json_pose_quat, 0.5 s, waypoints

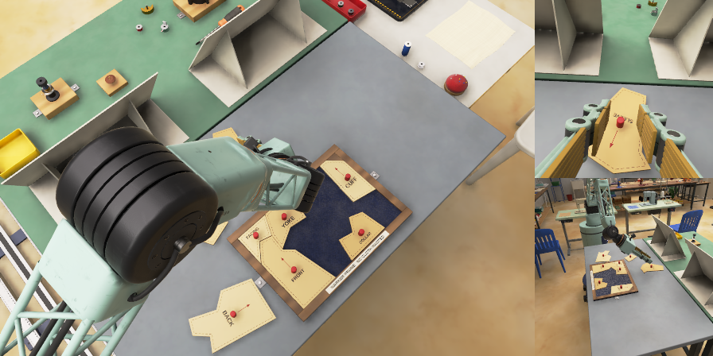R 774 -439 85, 64 39 -66, 52 -85 0, 42. Base. Camera 208 -509 1121, 42 -1 -91, -8 -100 -3
{"arm": {"position": [0.774, -0.439, 0.085], "rotation": [0.113, -0.878, -0.245, -0.396], "gripper": 0.042}, "base": [0.000, 0.000, 0.000]}

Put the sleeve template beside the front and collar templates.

{"arm": {"position": [0.783, -0.433, 0.081], "rotation": [0.123, -0.869, -0.267, -0.399]}}
